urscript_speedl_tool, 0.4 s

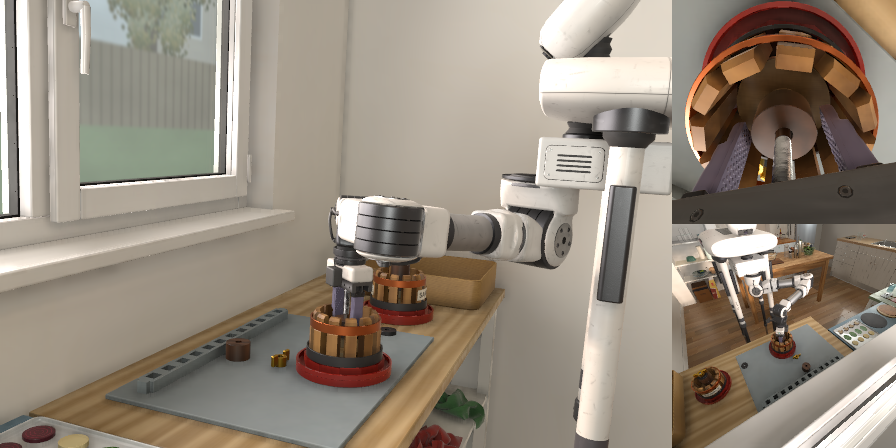R 39 380 1289, -1 100 0, 47 0 -88, 63. Base. Camera 494, 1 14 99, 100 -5 0

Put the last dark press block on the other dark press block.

speedl(in_tool([-0.002, -0.002, -0.052, 0.00, 0.00, 0.00]), a=5)
rq_move(109)
set_base([0.000, 0.000, 0.000])
